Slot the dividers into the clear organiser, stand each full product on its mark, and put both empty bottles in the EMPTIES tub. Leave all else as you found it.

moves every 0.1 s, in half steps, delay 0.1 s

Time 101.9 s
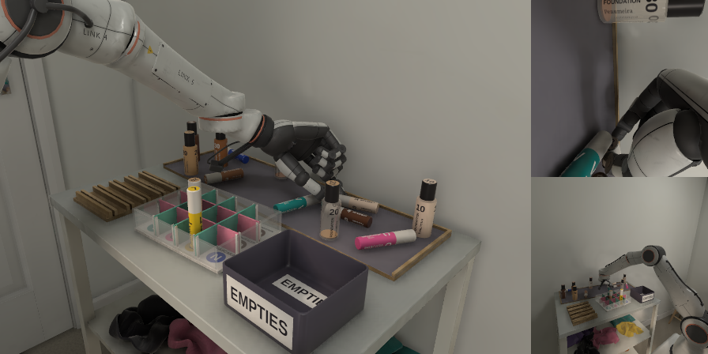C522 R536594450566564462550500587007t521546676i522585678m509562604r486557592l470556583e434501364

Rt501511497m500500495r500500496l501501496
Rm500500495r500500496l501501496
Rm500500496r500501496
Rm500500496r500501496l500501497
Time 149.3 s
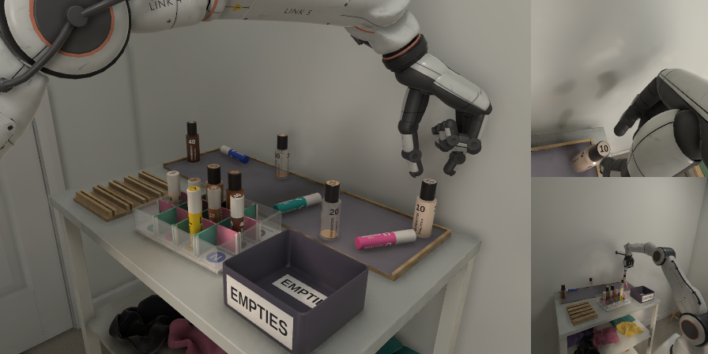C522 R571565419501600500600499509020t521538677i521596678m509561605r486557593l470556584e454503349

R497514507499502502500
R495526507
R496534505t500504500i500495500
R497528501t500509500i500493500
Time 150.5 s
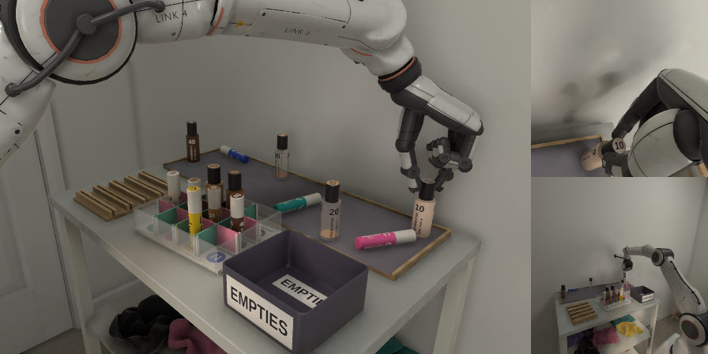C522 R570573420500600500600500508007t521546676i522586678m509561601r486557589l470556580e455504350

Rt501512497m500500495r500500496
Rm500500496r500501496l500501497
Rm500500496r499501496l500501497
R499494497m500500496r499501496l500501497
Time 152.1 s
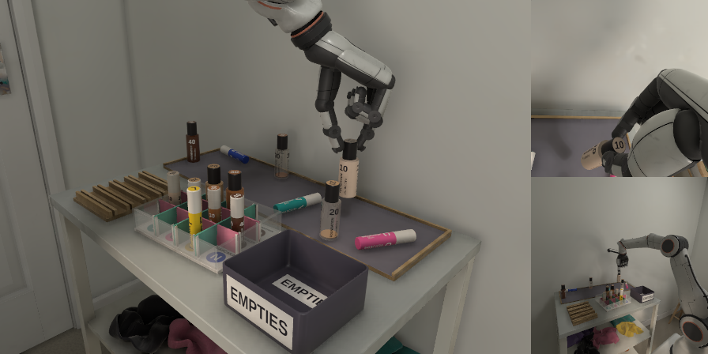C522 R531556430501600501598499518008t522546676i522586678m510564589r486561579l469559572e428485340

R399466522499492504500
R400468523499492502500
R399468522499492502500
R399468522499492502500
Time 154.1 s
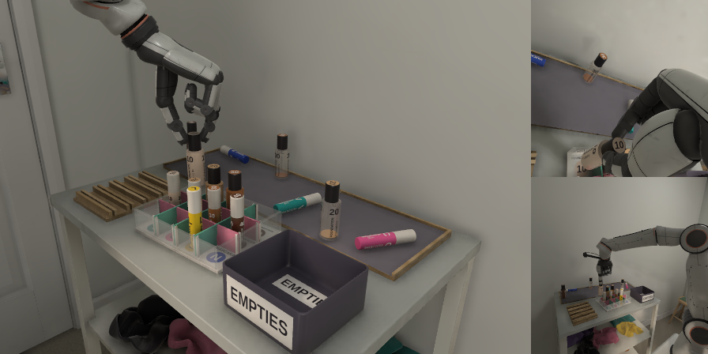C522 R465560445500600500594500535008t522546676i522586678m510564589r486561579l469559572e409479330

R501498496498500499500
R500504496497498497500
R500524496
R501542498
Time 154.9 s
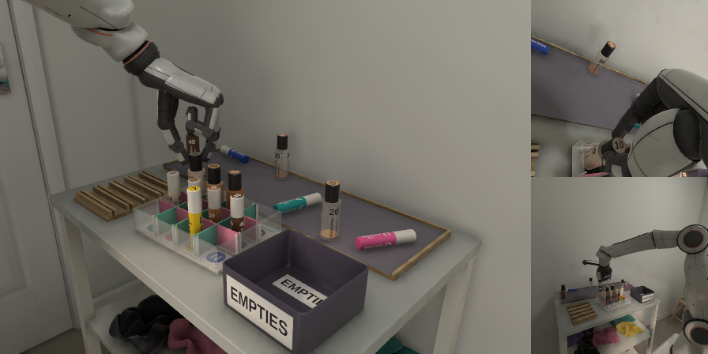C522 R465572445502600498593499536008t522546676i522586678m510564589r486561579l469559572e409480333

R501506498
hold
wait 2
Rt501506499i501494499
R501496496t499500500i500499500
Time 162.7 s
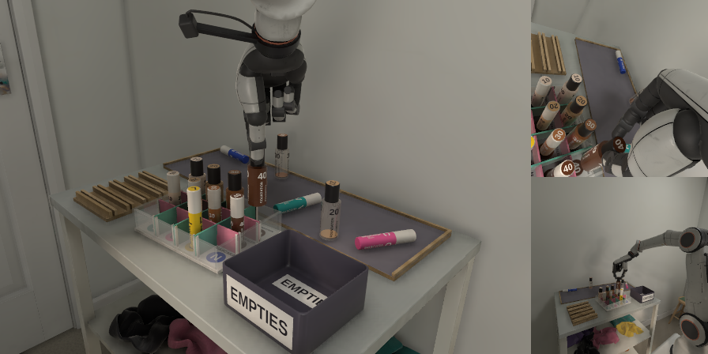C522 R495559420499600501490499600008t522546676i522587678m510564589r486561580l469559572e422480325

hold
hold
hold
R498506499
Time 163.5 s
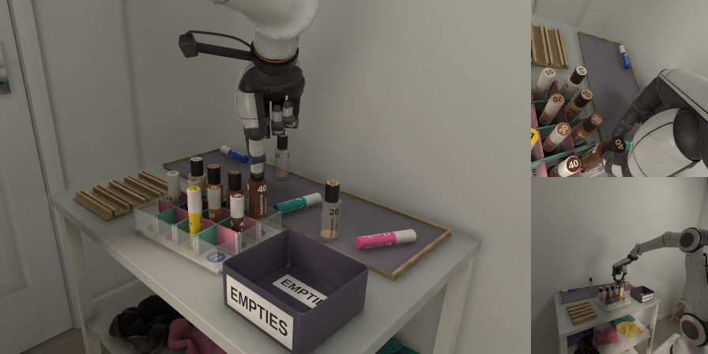C522 R495568420501600500490500600008t522546676i522587678m510564589r486561580l469559572e423480326

R498536499499498497500
R498526499
R499516497
R501504498
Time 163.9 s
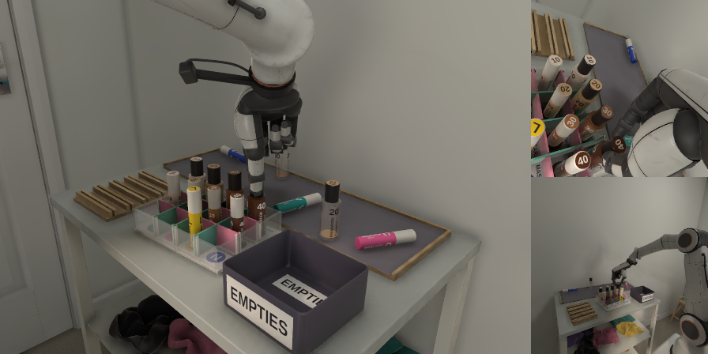C522 R495573420502600500489500599008t522546676i522587678m510564589r486561580l469559572e424481327

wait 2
Rt501506499i501494499
Rt501500500i500499500
Rt500499500i500501500
R499498497t500499500i500502500
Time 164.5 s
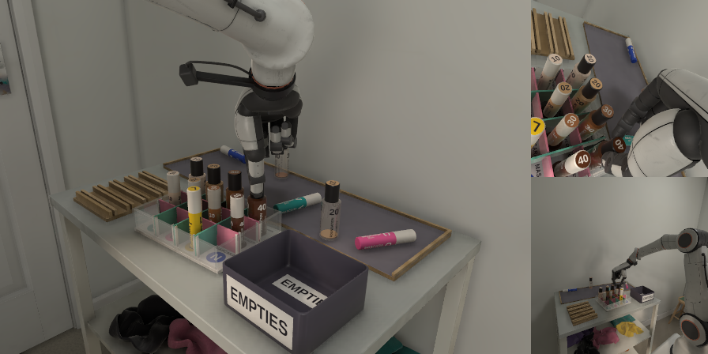C522 R495573420502600500490500599010t522544677i522587678m510564589r486561580l469559572e424481327

Rt500498500i500502500
Rt500498500i500503500
R500492500t499492500i499508500m500497504r500497504l500498504
R499482502t500490500i499510500m500499505r500496505
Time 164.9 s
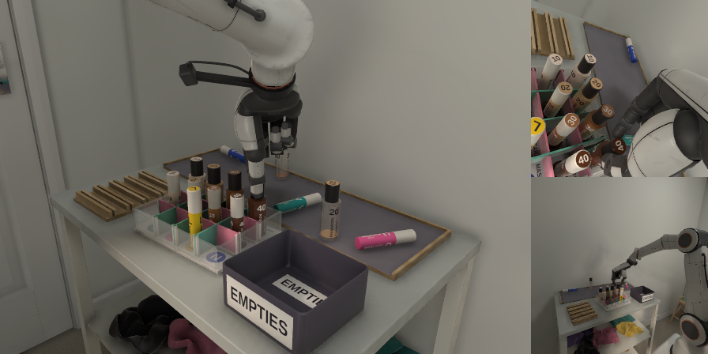C522 R495572420502600500490500599016t522541677i522592678m510563590r486560581l469559573e424481327

R498466506500502500500t500492500m499499511r500498508l501498508
R496452511500506500500t500499500i499500500m499499510r500499505l501499506
R493448534501512503500t500498500i500502500m500500504r500500503
R490456556500518504500i500501500m500500503r500500503l500500502
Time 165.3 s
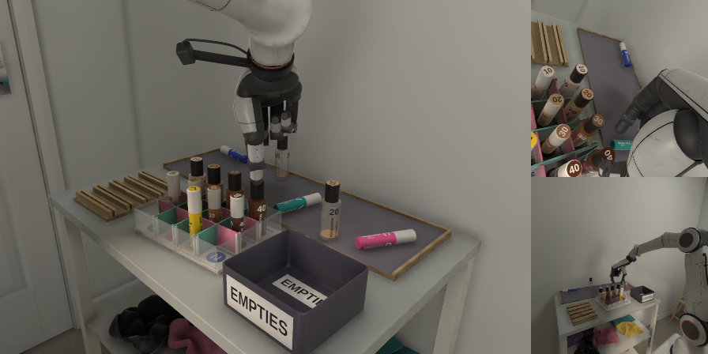C522 R495563424501600500494500600025t522534677i521599678m509561601r486557588l469556581e422480327

R487482576500524506500i500502500m500500503r500500503l500500503
R483506590501530507500t500498500i500501500m500500503r500500503
R484522595503530508500i500501500m500501503r500500503
R483526597505532509500i500501500l501499501
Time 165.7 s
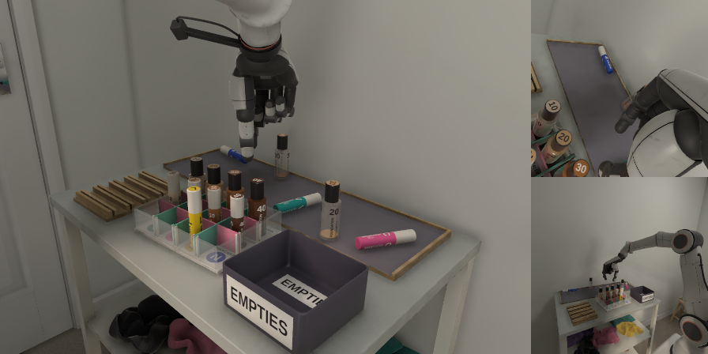C522 R491563443494600500515501599029t521532677i522601678m509562604r486557592l469556584e425483335

R484526595506532507500t500499500
R481526596506532507500t500499500i500501500
R481526596506532507500t500499500
R484526595507532505500t500498500i500501500
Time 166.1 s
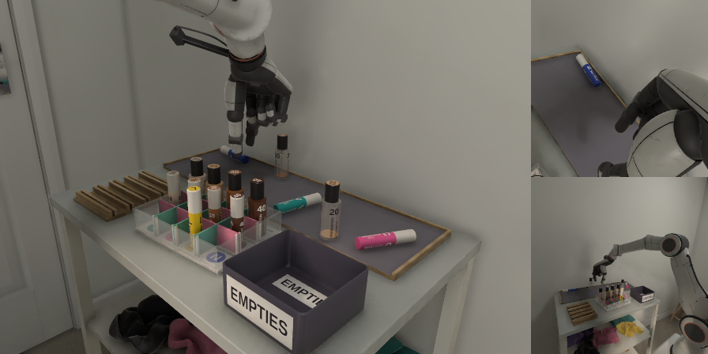C522 R488570464488599503538502592031t521531677i522603678m509562605r486557593l470555585e428488346

R484524595509530506500
R482524594509530506500i500501500
R482526592509532506500
R482526594509532506500t500499500
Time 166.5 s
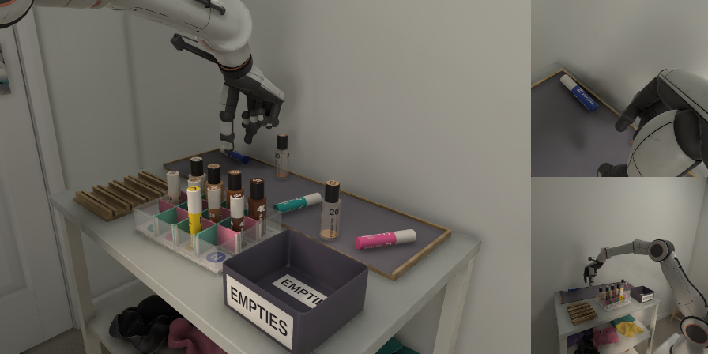C522 R484575486484598510559501581033t521529677i522604678m509562605r486557593l470555585e430496359

R483526590507530503500
R485524585507528503500
R488520568507524503500
R489516554507520503500t500499500i499501500
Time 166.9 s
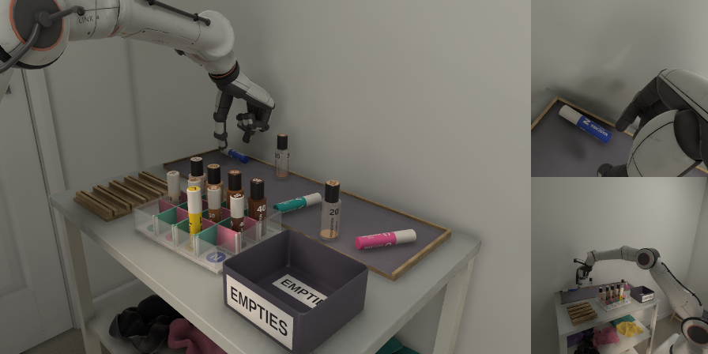C522 R481581504483597516574501567033t521529677i522604678m509562605r486557593l470555585e430507373

R493510534506514500500
R496504520504508500500
R500500506
R502498501
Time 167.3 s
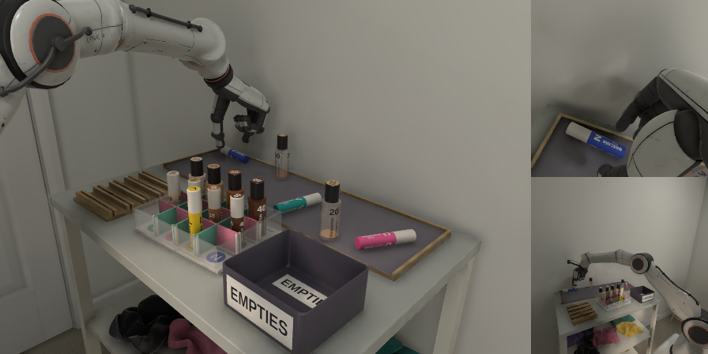C522 R480583510484597520579500561034t521528677i521605678m509562605r486557593l470555585e429511377

R501498498
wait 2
R500504500
R497512501
R497522501
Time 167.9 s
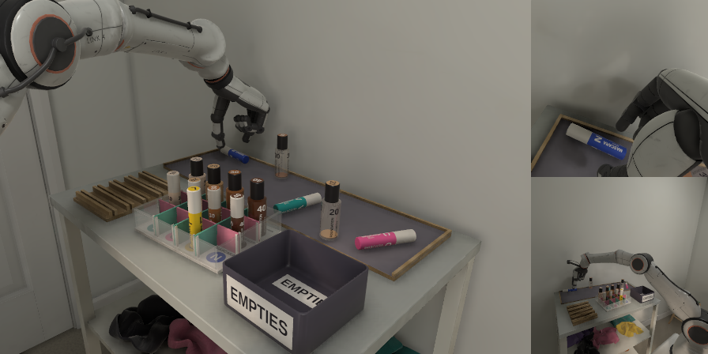C522 R480584511484597520579500562035t521528677i521605678m509562605r486557593l470555585e429512377

R497526501500502500500
R496526500
R494520498
R492512493502500501500
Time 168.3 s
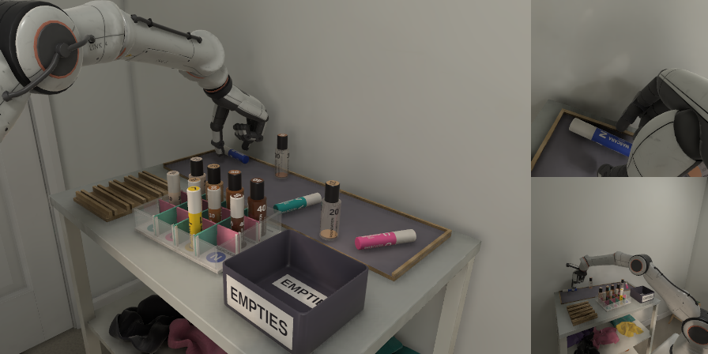C522 R479590511484597520579500561035t521528677i521605678m509562605r486557593l470555585e429513378

R489504489
R489502489
R494506493t500503500i500498500
R498510495t500509500
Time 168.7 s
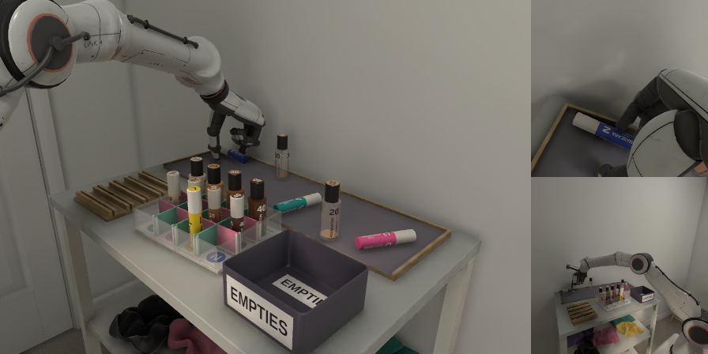C522 R477591510484596521579499561035t521528677i521606678m509562605r486557593l470555585e428511377

R498512495t500512500i500498500
R498512495t500512500
Rt500504500
Rt500503500i500497499
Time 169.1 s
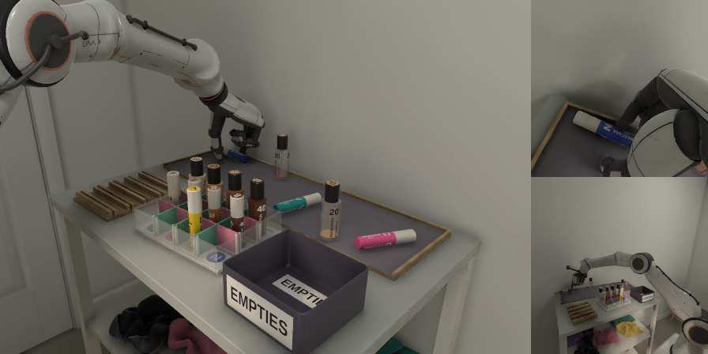C522 R477592510485596522579499561023t521541677i521608679m509562605r486557593l470555585e428511377

Rt500503500i500497499
Ri500498500
Rt500503500i500499500
Rt500503500i500499500
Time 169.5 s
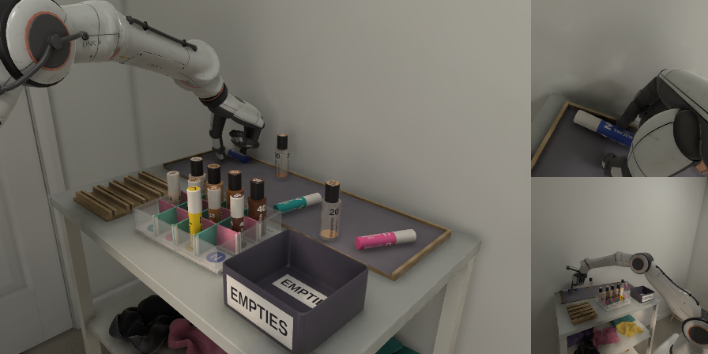C522 R477592510485596522579499561020t522545677i521610678m509562605r486557593l470555585e428511377

Rt500503500
Rt500503500i501499500
Rt500503500
Rt500503500i500499500
Rt500503500i500499500
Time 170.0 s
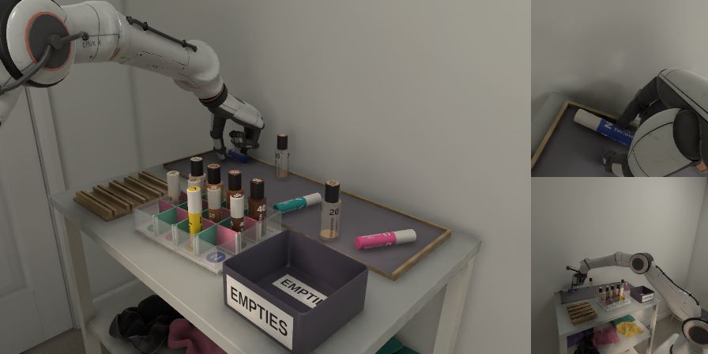C522 R477592510485596521579499561016t522549677i522611678m509562605r486557593l470555585e428511377

Rt500503500i500499500
Rt500503500i500499500
Rt500503500i500499500
Rt499503500i500499500
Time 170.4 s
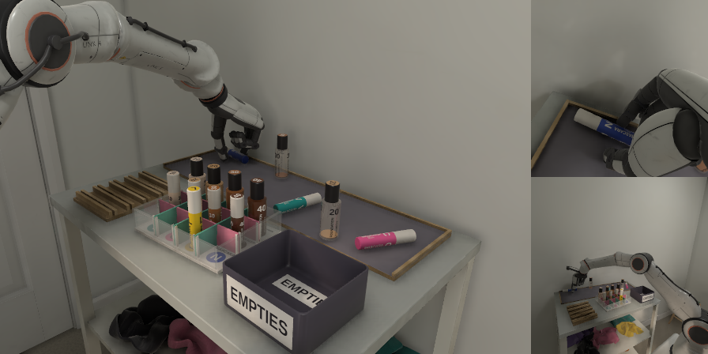C522 R477593510485596521579499561014t522553677i521612678m509562605r486557593l470555585e428511377

Rt499503500i500499500
Rt500503500i500499500
Rt500503500i500499500
Rt500503500i500499500
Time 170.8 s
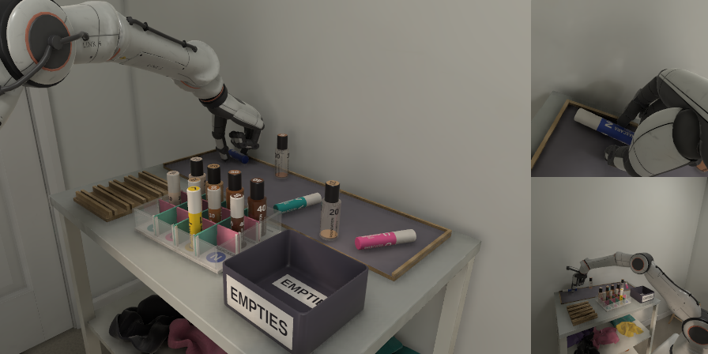C522 R477593510485596521579499561010t521556677i521612678m509562605r486557593l470555585e428511377

Rt500501500
Rt500501499i500495500m500500499l500500499
Rt500503498i500493500m500500496r500500497l500501497
Rm500499495r500500496l501500496
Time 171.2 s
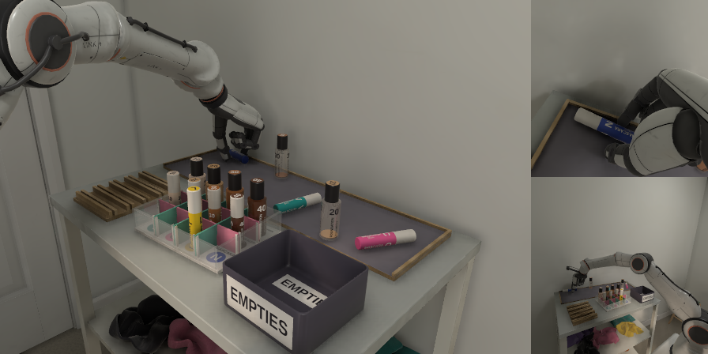C522 R477593510484597521579500561007t522559676i521611678m509562605r486557593l470555584e428511377

Rt500504498i500494499m500500495r500500496l501501496
Rt501505499i501495499m500500495r500500496l501501496
Rt501505499i501495499m500500496r500500496l500501497
Rt500495503i500498501m500500507r500500506l500499505
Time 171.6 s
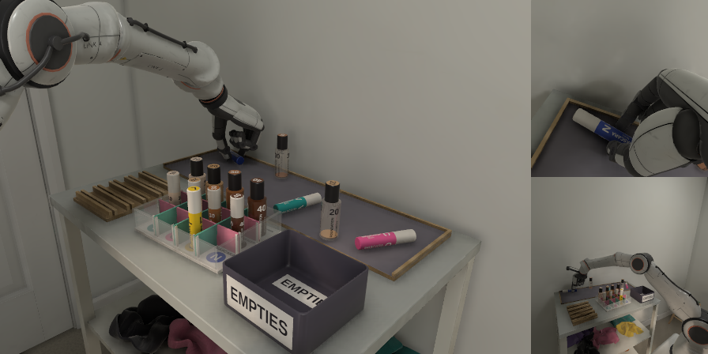C522 R477593510484597521579500561000t522564674i522603677m509562598r486557587l470557579e428511377

Rt499493501i499499500m500500508r499500507
Rt500499499i500495499m500500503r499501502l500500502
Rt501510496i501488498m500500495r500500496l501501496
Rm500500495r500500496l501501496
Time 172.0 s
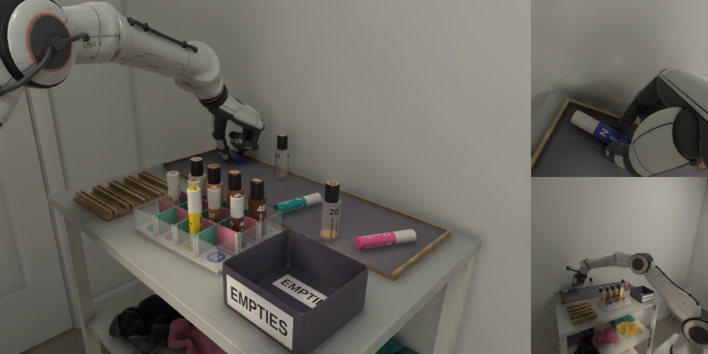C522 R477593510484597521579500561000t522560675i522600677m509562603r486558591l470556582e428511377

Rm500500495r500500496l501501497
Rm500500496r500501496l500501497
Rm500500496r500501496l500501497
Rm500500496r500501496l500501497
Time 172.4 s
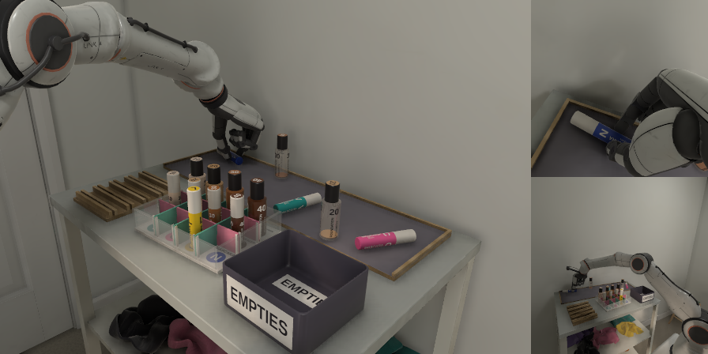C522 R477593510484597521579500561000t522562675i522598677m509562596r486558585l470558577e428511377

Rm500500496r500501496l500501497
Rm500500496r500501496l500501497
hold
R500492496500498500500m500502498r499502498l500501498
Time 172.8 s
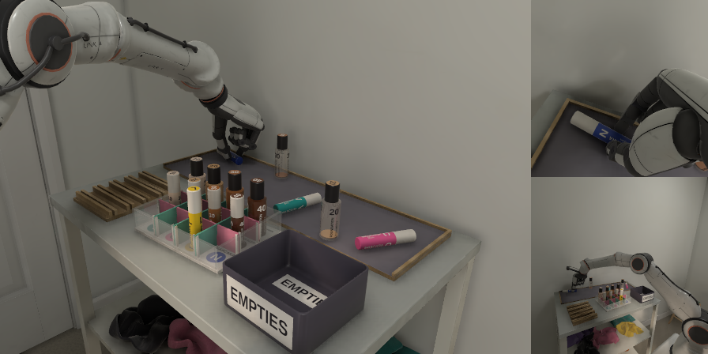C522 R477593510484597521579500561000t522562675i522598677m509562591r486559581l469559574e428511377

R497486490500496500500
R494482478500490500500
R490480466500482500500
R484476453500474500500
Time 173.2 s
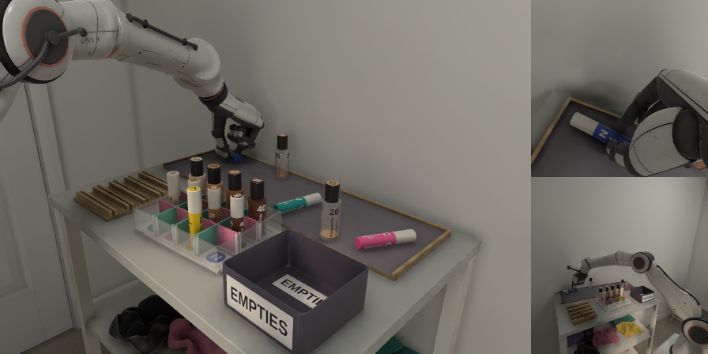C522 R476591507483597520576500565000t522562675i522598677m509564590r486560580l469560572e428506373

R482472443500468500500
R480472436500464500500
R479476435499462502500
R481488441499466502500
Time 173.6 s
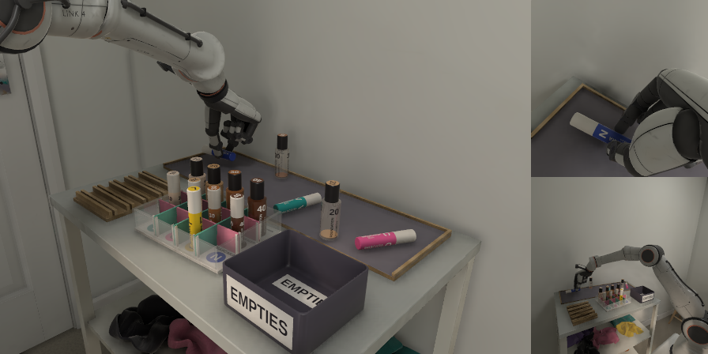C522 R470585493479597515555499584000t522562675i522598677m509564590r486560580l469560572e427497362

R484504453499472504500
R490526470499482504500
R496538488
R500534496
